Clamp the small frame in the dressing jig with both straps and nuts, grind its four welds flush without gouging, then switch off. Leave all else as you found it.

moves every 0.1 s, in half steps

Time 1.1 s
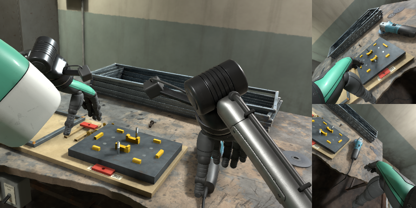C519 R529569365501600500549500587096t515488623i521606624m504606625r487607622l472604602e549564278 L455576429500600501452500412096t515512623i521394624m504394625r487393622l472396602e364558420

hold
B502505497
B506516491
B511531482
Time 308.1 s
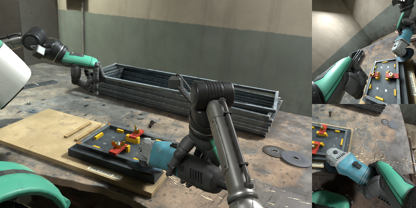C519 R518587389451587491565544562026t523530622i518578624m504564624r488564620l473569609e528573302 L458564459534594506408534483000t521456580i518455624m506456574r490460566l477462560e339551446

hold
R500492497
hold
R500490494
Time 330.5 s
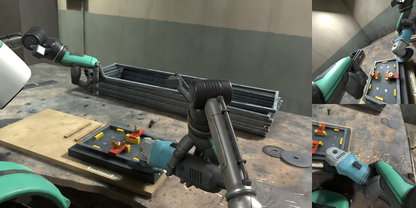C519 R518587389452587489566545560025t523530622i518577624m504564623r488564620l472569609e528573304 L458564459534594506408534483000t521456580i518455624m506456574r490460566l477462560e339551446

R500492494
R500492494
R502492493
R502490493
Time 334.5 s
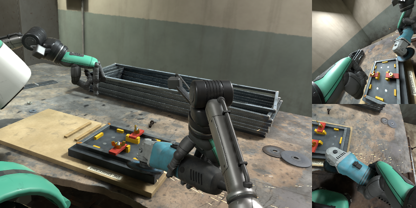C519 R518587387452587489566545560025t523530622i518577624m504564623r488564620l472569609e528573302 L458564459534594506408534483000t521456580i518455624m506456574r490460566l477462560e339551446

R500492497502500499500
R498490501503500500500
R498488501507500502500
R499488498508500503500
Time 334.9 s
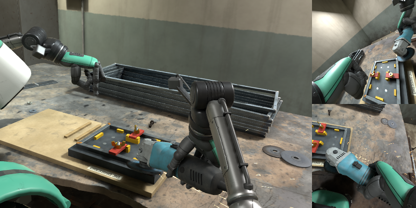C519 R518587388451587491566544561025t523530622i518577624m504564623r488564620l472569609e528573301 L458564459534594506408534483000t521456580i518455624m506456574r490460566l477462560e339551446

R497484497511500504500
R497482497511500504500
R499476498513500502500
R502472499510500502500
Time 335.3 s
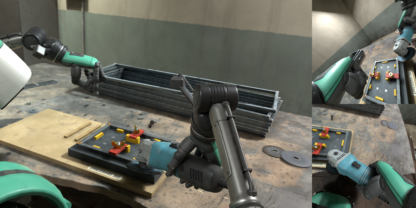C519 R517586387449586495565542564025t523530622i517577624m504563623r488564620l473568609e527573298 L458564459534594506408534483000t521456580i518455624m506456574r490460566l477462560e339551446

R510466497t497533484i503472494m501494497l500501500
R520464493507500502500
R528464492
R529462491m501494498l500499500
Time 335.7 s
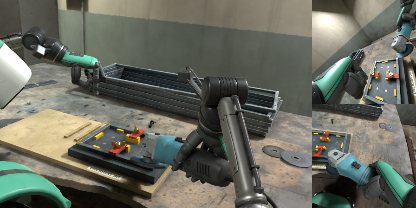C519 R521582387449586496564541564025t523530622i517577624m504563623r488564620l472569609e527572298 L458564459534594506408534483000t521456580i518455624m506456574r490460566l477462560e339551446

R519470494
hold
hold
hold
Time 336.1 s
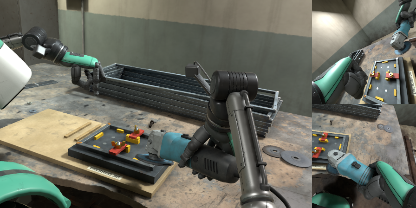C519 R523579386449586497564541564025t523530622i517577624m504563623r488564620l472568609e527571299 L458564459534594506408534483000t521456580i518455624m506456574r490460566l477462560e339551446

R499488498507500502500
hold
R499486498508500501500t499534484l501500500
hold
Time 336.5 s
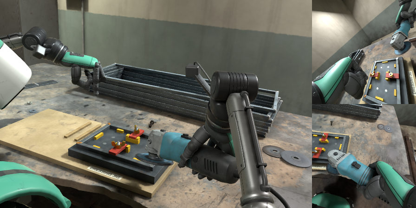C519 R523579386448586498564541565025t523530622i517577624m504563623r488564620l472568609e527571298 L458564459534594506408534483000t521456580i518455624m506456574r490460566l477462560e339551446

R499488498507500502500
hold
hold
hold
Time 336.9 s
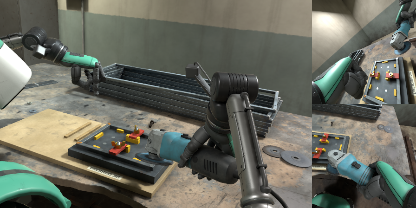C519 R523580386448586498564540565025t523530622i517577624m504563623r488564620l473569609e527571298 L458564459534594506408534483000t521456580i518455624m506456574r490460566l477462560e339551446

R500486497507500502500
hold
R498466501 L480498507501498502500
R495440507 L456500519501496504500
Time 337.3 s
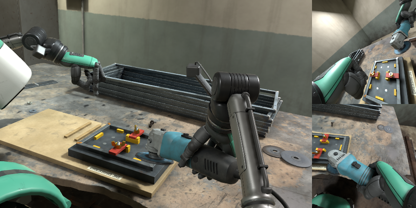C519 R524578386448585498564540565025t523530622i517577624m504563623r488564620l473569609e527571298 L457564459533594506408534482000t521456580i518455624m506456574r490460566l477462560e338552446

R487426522509492498500 L434502533500494506500
R479436537515482495500e509486553 L422502541500492506500
R470456552519474494500e506492553 L419502543500490506500
R468470561520470493500e504500554 L419502540500492506500
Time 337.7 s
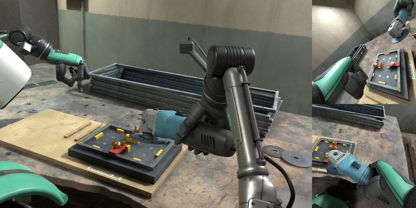C519 R520568394451587498558535574025t523530622i517577624m504563623r488564620l473569609e529569309 L442565467529595507407530477000t521456580i518455624m506456574r490460566l477462560e329555442

R465480567522468492500e501504554 L419502540498492507500
R465486570523468493500e500506552 L419504543498492507500
R463486571523468493500e497504552 L427500538500492506500
R463488571523468493500e496506554 L438502532500494506500
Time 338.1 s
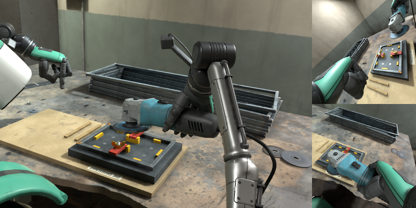C519 R513567408457590497541522589025t522530622i517577624m504563623r488564620l473569609e529570321 L426566476525597508408526471000t521456580i518455624m506456574r490460566l477462560e321559437

R463484571523468493500e493504556 L459500519500496503500
R463486571523468496500e490504556 L480500507500498503500
R463486571523468496500
R465486570522468495500
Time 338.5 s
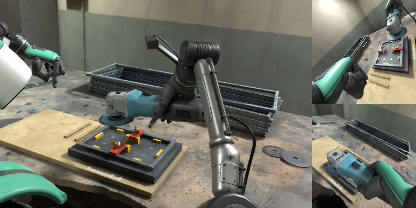C519 R506567424463593499520509598025t522529622i517577624m504563623r488564620l473569609e527571333 L421566479523597508408524470000t521456580i518455624m506456574r490460566l477462560e319560435

R463486568522468495500
R462484569522468495500
R462484569522466495500
R463484568522466495500
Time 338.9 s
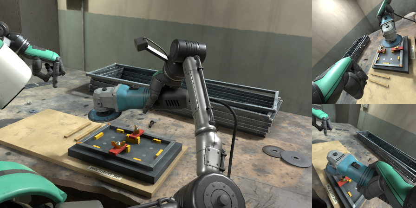C519 R499567439469595503496496600026t522529622i517577624m504563623r488564620l473569609e522571346 L421567479522597508408524470000t521456580i518455624m506456574r490460566l477462560e319560436

R465488564522468495500
R468496558520468496500
R473516549517472499500
R480536541514480501500e484520524
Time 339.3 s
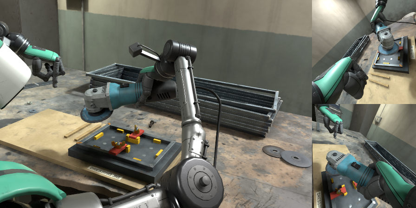C519 R493570452474596508474485595026t522529622i518576624m504563623r488564620l473569609e516572356 L421567479523597508408524470000t521456580i518455624m506456574r490460566l477462560e319560436

R485546526508490503500e492524512
R493540511504496505500e497524503
R497522500e500516500
R499502496e500504500
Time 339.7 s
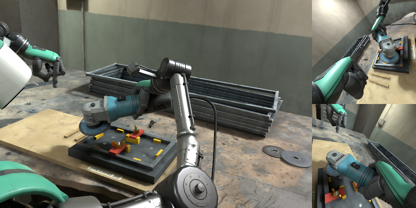C519 R491581456475596510469483594025t522529622i518576624m504562623r488564620l473569609e515578356 L421567479522597508408524470000t521456580i518455624m506456574r490460566l477462560e319560436

Re500498503
hold
R499486496498500507500
hold
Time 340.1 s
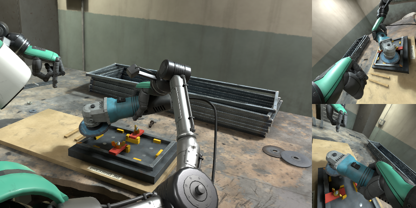C519 R491581456474596509470483594025t522529622i518576624m504562623r488564620l473569609e516578356 L421567479523597508408524470000t521456580i518455624m506456574r490460566l477462560e319560436

R499486496499498508500
R499486496499498508500
R499486496498498507500
hold
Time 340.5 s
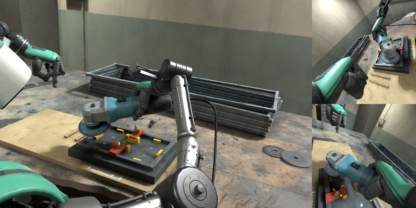C519 R491581456473596508470483594026t522528622i518576624m504562623r488564620l473569609e515577357 L421567479523597508408524470000t521456580i518455624m506456574r490460566l477462560e319560436

hold
hold
hold
hold
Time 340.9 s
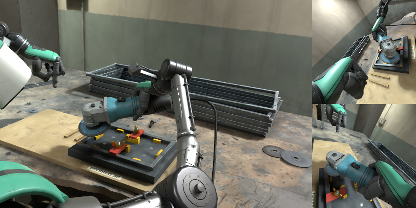C519 R491581456473596508469484594026t522528622i518576624m504562623r488564620l473569609e515577357 L421567479523597508408524470000t521456580i518455624m506456574r490460566l477462560e319560436

hold
hold
hold
hold
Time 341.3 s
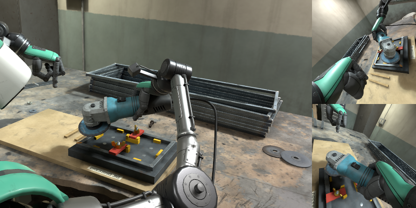C519 R491581456473596508469484594026t522528622i518576624m504562623r488564620l473569609e515577357 L421567479523597508408524470000t521456580i518455624m506456574r490460566l477462560e319560436

hold
hold
hold
hold
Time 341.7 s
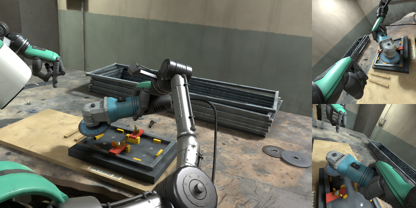C519 R491581456473596508469484594026t522528622i518576624m504562623r488564620l473569609e515577357 L421567479523597508408524470000t521456580i518455624m506456574r490460566l477462560e319560436

hold
hold
hold
hold
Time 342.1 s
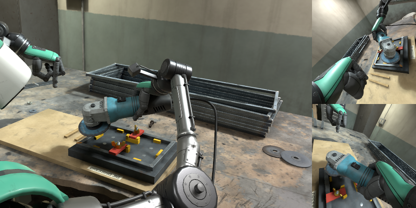C519 R491581456473596508469484594026t522528622i518576624m504562623r488564620l473569609e515577357 L421567479523597508408524470000t521456580i518455624m506456574r490460566l477462560e319560436

hold
hold
hold
hold
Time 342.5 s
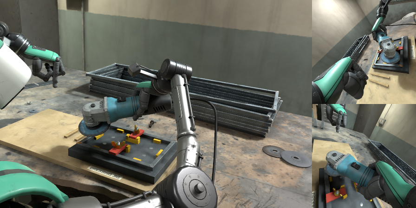C519 R491581456473596508469484594026t522528622i518576624m504562623r488564620l473569609e515577357 L421567479523597508408524470000t521456580i518455624m506456574r490460566l477462560e319560436

hold
hold
hold
hold
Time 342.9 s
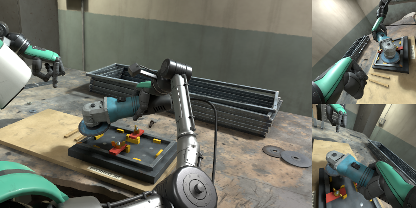C519 R491581456473596508469484594026t522528622i518576624m504562623r488564620l473569609e515577357 L421567479523597508408524470000t521456580i518455624m506456574r490460566l477462560e319560436

hold
hold
hold
hold
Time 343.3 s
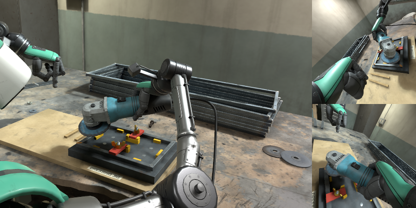C519 R491581456473596508469484594026t522528622i518576624m504562623r488564620l473569609e515577357 L421567479523597508408524470000t521456580i518455624m506456574r490460566l477462560e319560436

hold
hold
hold
hold
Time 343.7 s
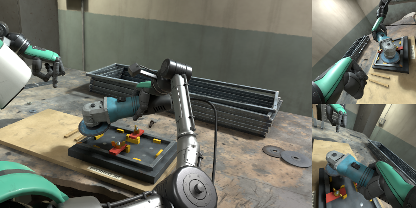C519 R491581456473596508469484594026t522528622i518576624m504562623r488564620l473569609e515577357 L421567479523597508408524470000t521456580i518455624m506456574r490460566l477462560e319560436

hold
hold
hold
hold
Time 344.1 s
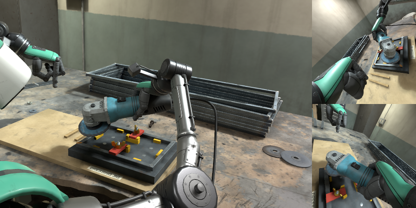C519 R491581456473596508469484594026t522528622i518576624m504562623r488564620l473569609e515577357 L421567479523597508408524470000t521456580i518455624m506456574r490460566l477462560e319560436

hold
hold
hold
hold
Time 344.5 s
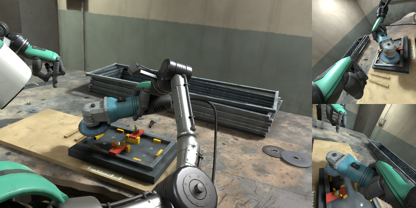C519 R491581456473596508469484594026t522528622i518576624m504562623r488564620l473569609e515577357 L421567479523597508408524470000t521456580i518455624m506456574r490460566l477462560e319560436

hold
hold
hold
hold
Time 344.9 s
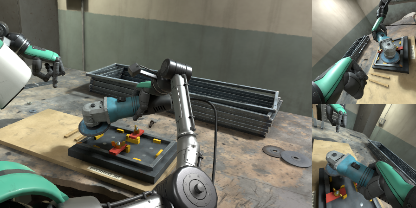C519 R491581456473596508469484594026t522528622i518576624m504562623r488564620l473569609e515577357 L421567479523597508408524470000t521456580i518455624m506456574r490460566l477462560e319560436

hold
hold
hold
hold
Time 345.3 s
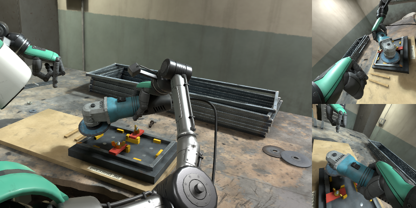C519 R491581456473596508469484594026t522528622i518576624m504562623r488564620l473569609e515577357 L421567479523597508408524470000t521456580i518455624m506456574r490460566l477462560e319560436

hold
hold
hold
hold
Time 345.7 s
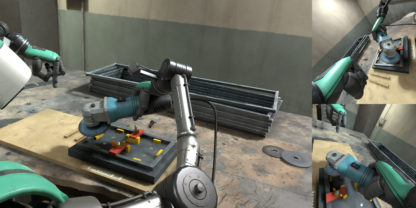C519 R491581456473596508469484594026t522528622i518576624m504562623r488564620l473569609e515577357 L421567479523597508408524470000t521456580i518455624m506456574r490460566l477462560e319560436

hold
hold
hold
hold
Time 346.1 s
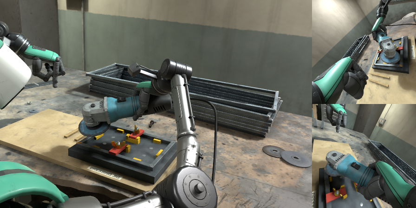C519 R491581456473596508469484594026t522528622i518576624m504562623r488564620l473569609e515577357 L421567479523597508408524470000t521456580i518455624m506456574r490460566l477462560e319560436

hold
hold
hold
hold
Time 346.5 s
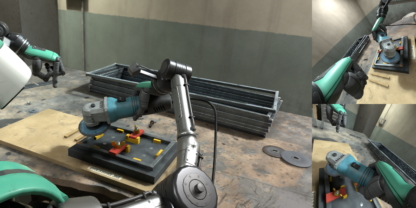C519 R491581456473596508469484594026t522528622i518576624m504562623r488564620l473569609e515577357 L421567479523597508408524470000t521456580i518455624m506456574r490460566l477462560e319560436

Rt501536483i502474494l499499500
hold
hold
Rl500502500
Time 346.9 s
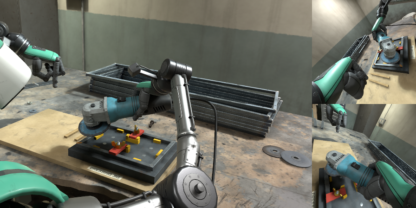C519 R491581456473596508469484594026t522528622i518576624m504562623r488564620l472568609e515577357 L421567479523597508408524470000t521456580i518455624m506456574r490460566l477462560e319560436

hold
hold
Rm500496498l501498500
hold
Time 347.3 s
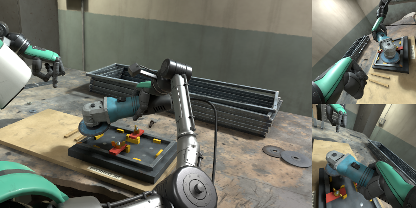C519 R491581456473596508469484594026t522528622i518576624m504562623r488564620l472570609e515577357 L421567479523597508408524470000t521456580i518455624m506456574r490460566l477462560e319560436

R492492499498500507500
R478504505497502508500l501500500
R469512510495504510500
R471514509495504510500
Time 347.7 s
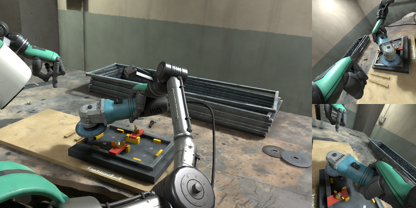C519 R488584458472596506471486595026t522528622i518576624m504562623r488564620l473568609e514579358 L421567479523597508408524470000t521456580i518455624m506456574r490460566l477462560e319560436

R480508504t499536484m501495498
R490506501501502507500
R496500498l499499500
R499496496
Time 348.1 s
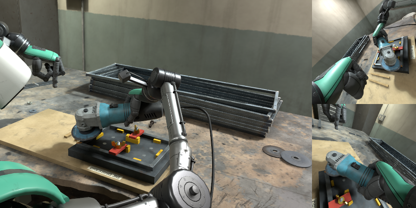C519 R485588459471595506473486595025t522529622i518576624m504562623r488564620l473568609e513581358 L421567479523597508408524470000t521456580i518455624m506456574r490460566l477462560e319560436

R499494496
R500492497t499535484l501501500
R500490497501498504500
R500488497503500500500
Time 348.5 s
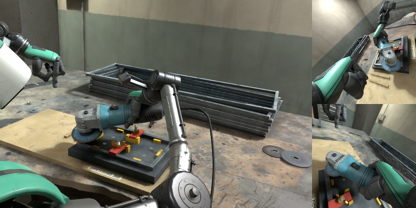C519 R485590459471596506473486595025t521528622i518576624m504562623r488564620l473569609e513581358 L421567479523597508408524470000t521456580i518455624m506456574r490460566l477462560e319560436

R500488497502500499500t500535484l500498500
R500488497502500499500
R500490497502498499500
R499490498503500497500l501502500
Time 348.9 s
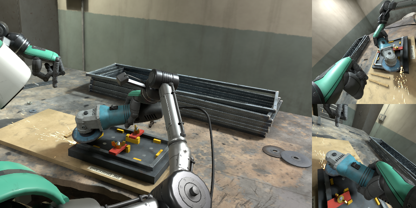C519 R485589459475597506472486595026t522528622i518575624m504562623r488564620l472567609e514581358 L421567479523597508408524470000t521456580i518455624m506456574r490460566l477462560e319560436

R499492498503500497500
R499492498503500497500
Rl501497499
hold
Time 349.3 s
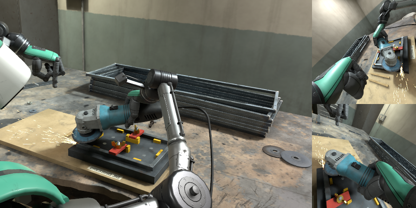C519 R485589459477597507472486595025t522528622i519575624m504562623r488564620l473569609e514581358 L421567479523597508408524470000t521456580i518455624m506456574r490460566l477462560e319560436

R496492495
Rl501500500
hold
hold
